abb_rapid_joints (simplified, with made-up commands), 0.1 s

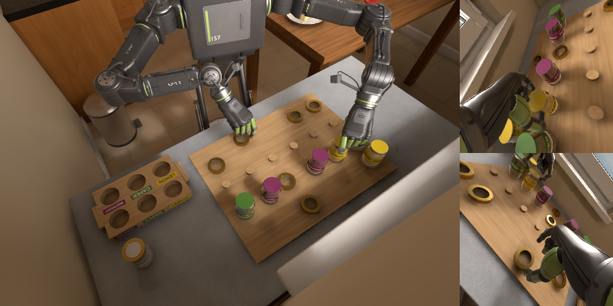R joints 77 38 -84 124 52 -69 51, 414 -29 922, 0 0 -100, 78 63 0, 47, tips 15 5 122, 15 89 123, 7 44 74, -10 40 66, -21 39 59. L joints 79 57 -79 89 88 -55 -6, 564 266 938, 0 0 -100, -81 59 0, 36, tips 15 -13 111, 15 -82 114, 7 -44 67, -9 -41 59, -22 -40 54. Torso joints 399. Base. Camera 979 -170 1650, -55 9 -83, 22 97 -4
T_ROB_R: MoveAbsJ [77.4,37.7,-84.4,124.3,52.1,-69.0,51.4], v10, fine, tool0;
T_ROB_R: g_MoveTo 46.5;
T_ROB_R: Set_thumb [14.8,4.8,122.5];
T_ROB_R: Set_index [14.7,88.9,123.5];
T_ROB_R: Set_middle [6.6,43.7,74.3];
T_ROB_R: Set_ring [-9.9,40.4,66.1];
T_ROB_R: Set_little [-21.2,38.8,59.2];
T_ROB_L: MoveAbsJ [79.3,57.1,-78.7,89.3,87.6,-55.3,-5.6], v10, fine, tool0;
T_ROB_L: g_MoveTo 35.7;
T_ROB_L: Set_thumb [15.4,-12.5,110.7];
T_ROB_L: Set_index [15.2,-82.4,114.1];
T_ROB_L: Set_middle [6.5,-44.1,67.3];
T_ROB_L: Set_ring [-9.4,-40.8,59.1];
T_ROB_L: Set_little [-21.5,-39.9,53.5];
Set_torso [398.9];
Set_base [0.0,0.0,0.0];

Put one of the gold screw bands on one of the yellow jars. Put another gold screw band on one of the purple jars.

T_ROB_R: MoveAbsJ [77.4,37.8,-84.4,124.2,52.1,-68.8,51.3], v10, fine, tool0;
T_ROB_R: g_MoveTo 46.4;
T_ROB_R: Set_thumb [13.8,4.8,122.5];
T_ROB_R: Set_index [14.8,88.6,122.7];
T_ROB_R: Set_middle [6.6,43.8,73.8];
T_ROB_R: Set_ring [-10.0,40.4,66.3];
T_ROB_R: Set_little [-21.1,38.9,58.8];
T_ROB_L: g_MoveTo 37.5;
T_ROB_L: Set_thumb [15.3,-11.2,112.4];
T_ROB_L: Set_index [15.1,-82.5,114.8];
T_ROB_L: Set_middle [6.5,-44.1,73.3];
T_ROB_L: Set_ring [-9.4,-38.8,61.6];
T_ROB_L: Set_little [-21.5,-39.3,57.1];
